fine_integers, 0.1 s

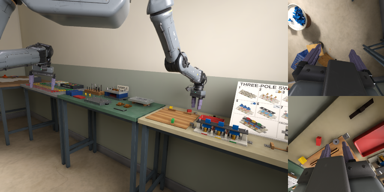R 447 -625 55, 0 -1 -100, -87 -49 1, 40. L 314 358 177, 10 20 -97, 38 -91 -15, 94. Base. Camera -573 -210 334, 98 -4 -21, -3 -100 5
44675,-62525,5499,27054,-15843,-3,4008,31401,35763,17691,-28976,-5618,-2088,9400,0,0,0

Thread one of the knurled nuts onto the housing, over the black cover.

44656,-62624,5299,27050,-15855,-6,4008,31405,35760,17695,-28976,-5618,-2090,9400,-2,2,-1
